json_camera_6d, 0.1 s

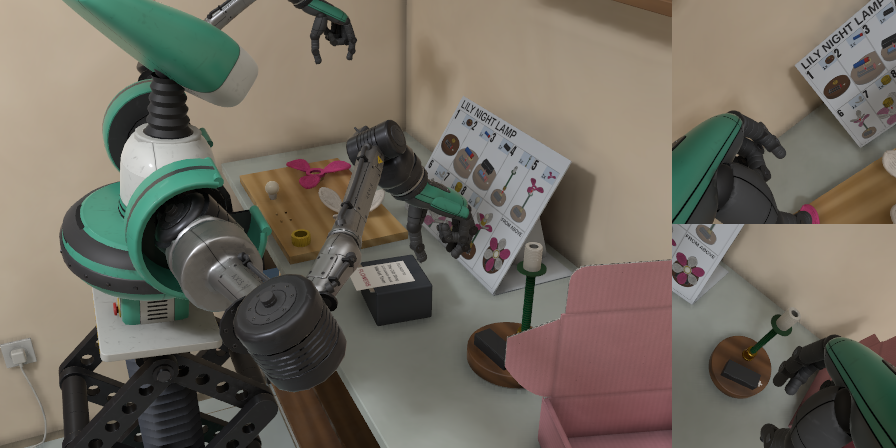R 155 40 1145, 4 88 47, 94 -19 28, 37, tips 15 21 124, 24 73 126, 6 73 126, -10 40 66, -21 39 60. L -4 -377 1690, 3 89 46, -95 17 -25, 38, tips 15 -10 125, 15 -83 125, 6 -43 75, -10 -40 66, -22 -39 60. Base. Camera 1649, -4 -88 -47
{"right": {"position": [0.155, 0.040, 1.145], "rotation": [-0.332, -0.428, 0.841, 0.943, -0.189, 0.276], "gripper": 0.037, "thumb": [0.015, 0.021, 0.124], "index": [0.024, 0.073, 0.126], "middle": [0.006, 0.073, 0.126], "ring": [-0.010, 0.040, 0.066], "little": [-0.021, 0.039, 0.060]}, "left": {"position": [-0.004, -0.377, 1.690], "rotation": [0.298, 0.434, -0.850, -0.954, 0.166, -0.250], "gripper": 0.038, "thumb": [0.015, -0.010, 0.125], "index": [0.015, -0.083, 0.125], "middle": [0.006, -0.043, 0.075], "ring": [-0.010, -0.040, 0.066], "little": [-0.022, -0.039, 0.060]}, "base": [0.000, 0.000, 0.000]}

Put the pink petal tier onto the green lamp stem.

{"right": {"position": [0.155, 0.040, 1.145], "rotation": [-0.332, -0.428, 0.841, 0.943, -0.189, 0.276], "gripper": 0.037, "thumb": [0.015, 0.020, 0.125], "index": [0.024, 0.072, 0.126], "middle": [0.006, 0.072, 0.126], "ring": [-0.010, 0.040, 0.066], "little": [-0.021, 0.039, 0.060]}, "left": {"position": [-0.007, -0.382, 1.695], "rotation": [0.324, 0.436, -0.840, -0.946, 0.182, -0.270], "gripper": 0.038, "thumb": [0.015, -0.011, 0.125], "index": [0.015, -0.084, 0.125], "middle": [0.006, -0.044, 0.074], "ring": [-0.010, -0.040, 0.066], "little": [-0.021, -0.039, 0.060]}, "base": [0.000, 0.000, 0.000]}
